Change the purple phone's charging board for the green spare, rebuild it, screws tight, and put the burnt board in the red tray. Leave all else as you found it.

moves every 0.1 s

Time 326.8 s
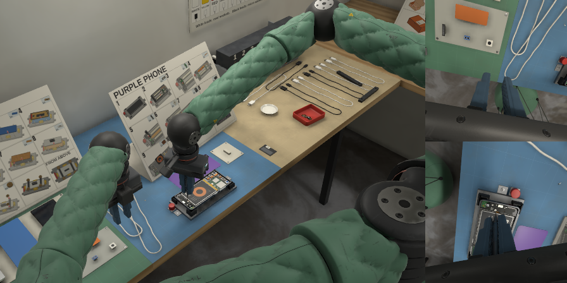C540 R482733475500600501403500524008e581635543 L444717437500600500573500569020e447643312

R500498499499442500500
R500498499500442500500
R501499500500443500500e495505496
R501498500500446500500
R501498500500466500500
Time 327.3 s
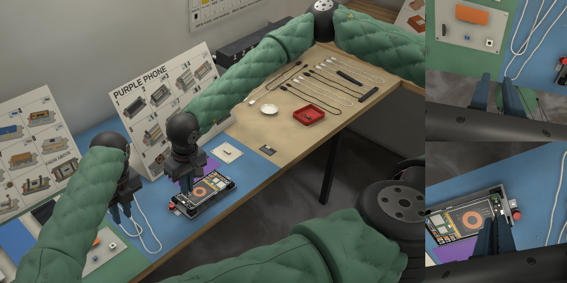C540 R482733475500600500428500431008e581636543 L444717437500600500573500569020e447642312

R501499499500486500500
hold
hold
hold
R501499500
R501500500500507500500
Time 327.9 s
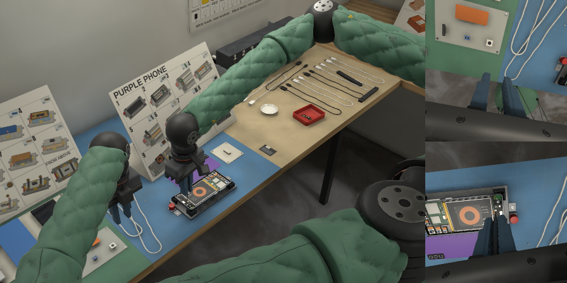C540 R481733475500600500436500423008e580637543 L444717437500600500573500569020e447643312

R502500500500516500500
R502499501500527500500
R502499501500534501500
R502499501500538501500
R503499500500539500500e495503496
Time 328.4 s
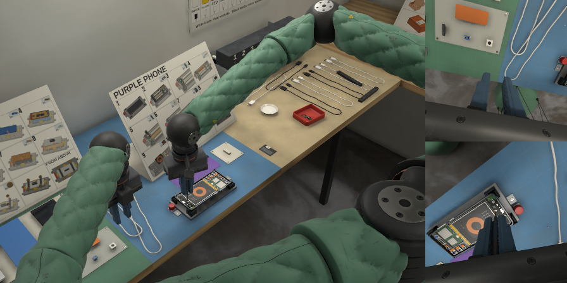C540 R482733475500600500406500467008e581637544 L444717437500600500573500569020e447643312

R502499500500538500500
R502499500501536500500
R502499500500523500500
hold
hold
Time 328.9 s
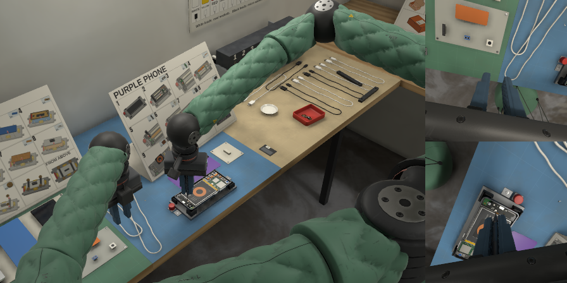C540 R482733475500600500400500508008e581636544 L444717437500600500573500569020e447642312

hold
R502500499501508501500
R502501499501518500500
R502501499500533500500
R502501499499545500500e495505496
